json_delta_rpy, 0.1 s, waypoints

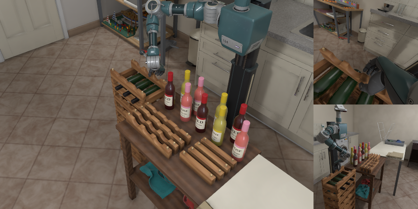R 303 -401 50, 11 -39 -92, -98 -20 -4, 34, tips 15 22 125, 21 71 125, 4 71 125, -12 72 121, -28 74 109. Base. Camera 1256 784 1146, -48 -57 -67, -76 65 -1

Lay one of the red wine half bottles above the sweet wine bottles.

{"arm": {"position": {"x": -0.6, "y": 2.8, "z": 38.4}, "rotation": {"roll": -0.2, "pitch": -0.1, "yaw": 0.0}, "grip": 0.60, "thumb": {"thumb_x": 0.0, "thumb_y": -14.0, "thumb_z": 0.0}, "index": {"index_x": 0.0, "index_y": 14.0, "index_z": 0.0}, "middle": {"middle_x": 0.0, "middle_y": 14.0, "middle_z": 0.0}, "ring": {"ring_x": 0.0, "ring_y": 14.0, "ring_z": 0.0}, "little": {"little_x": 0.0, "little_y": 13.0, "little_z": 0.0}}, "base": {"forward": 0.0, "left": -0.1, "turn_left": 0.0}}
